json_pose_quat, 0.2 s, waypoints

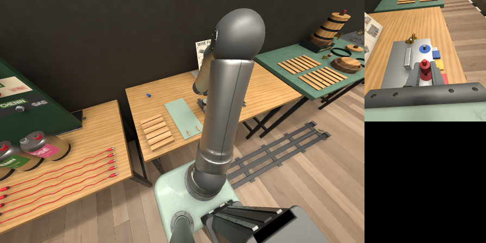R 400 -351 150, 0 -85 -52, -100 0 0, 21. Base. Camera -3 121 677, 51 -23 -83, -41 -91 0
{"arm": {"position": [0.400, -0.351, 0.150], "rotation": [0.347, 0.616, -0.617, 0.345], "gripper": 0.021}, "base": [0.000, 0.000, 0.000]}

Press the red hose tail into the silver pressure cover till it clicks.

{"arm": {"position": [0.400, -0.351, 0.148], "rotation": [0.346, 0.615, -0.618, 0.346], "gripper": 0.000}}
